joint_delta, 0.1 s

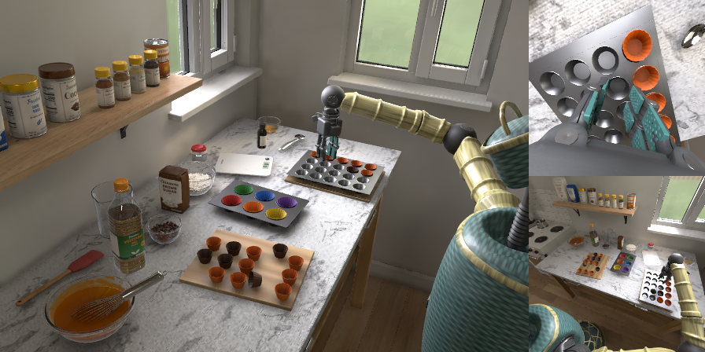R joints 106 60 88 86 98 102 -124, 786 -470 81, 1 0 -100, -48 -88 -1, 37. Torso joints 436. Base. Camera 18 1096 913, 49 -73 -48, -82 -57 4

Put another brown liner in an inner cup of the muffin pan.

R500499500507502499508500 B500500500
